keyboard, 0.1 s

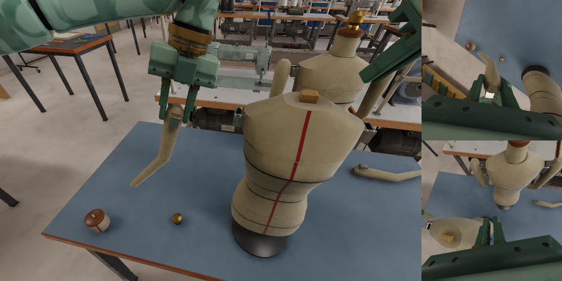R 248 108 278, -11 86 50, 98 -1 22, 8. L -72 204 311, -28 95 -15, 95 29 12, 35. Base. Head -2 41. Camera 559, 0 66 75, 100 0 0

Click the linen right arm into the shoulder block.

R> a6 r3 s3 q1 x1 L> d5 r4 s3 i2 q4 l1 x9
